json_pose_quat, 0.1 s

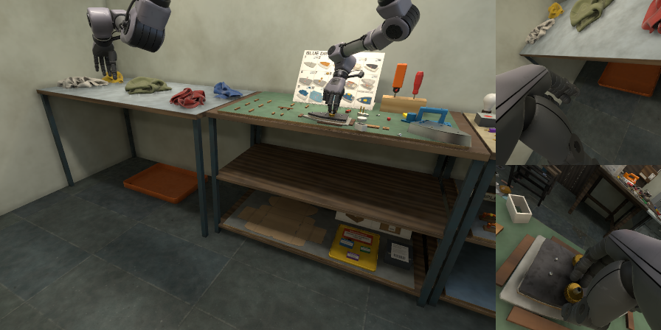R 201 -428 835, 1 1 -100, -47 88 1, 30, tips 15 24 125, 22 69 125, 5 69 125, -11 40 66, -27 38 59. L 592 425 985, 0 0 -100, -100 0 0, 96, tips 15 12 123, 26 -105 124, 5 -106 125, -16 -106 122, -40 -102 103. Base. Camera -694 491 1141, 80 -43 -43, -47 -88 1
{"right": {"position": [0.201, -0.428, 0.835], "rotation": [0.005, -0.244, 0.970, 0.004], "gripper": 0.030, "thumb": [0.015, 0.024, 0.125], "index": [0.022, 0.069, 0.125], "middle": [0.005, 0.069, 0.125], "ring": [-0.011, 0.040, 0.066], "little": [-0.027, 0.038, 0.059]}, "left": {"position": [0.592, 0.425, 0.985], "rotation": [0.001, -0.707, 0.707, 0.000], "gripper": 0.096, "thumb": [0.015, 0.012, 0.123], "index": [0.026, -0.105, 0.124], "middle": [0.005, -0.106, 0.125], "ring": [-0.016, -0.106, 0.122], "little": [-0.040, -0.102, 0.103]}, "base": [0.000, 0.000, 0.000]}

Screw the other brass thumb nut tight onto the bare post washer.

{"right": {"rotation": [-0.001, -0.256, 0.967, 0.002], "thumb": [0.015, 0.023, 0.124]}, "left": {"rotation": [0.000, -0.707, 0.707, 0.000]}}
